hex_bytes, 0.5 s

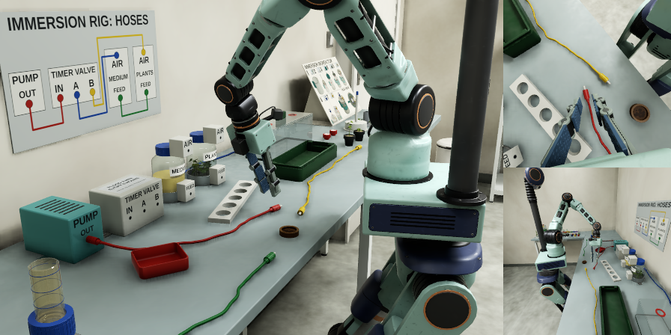R 37 419 1224, 28 92 26, 69 0 -73, 26. Base. Camera 495, 0 29 96, 100 1 0

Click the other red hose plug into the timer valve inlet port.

7EA7DEA3D8158017CBCFD800800800
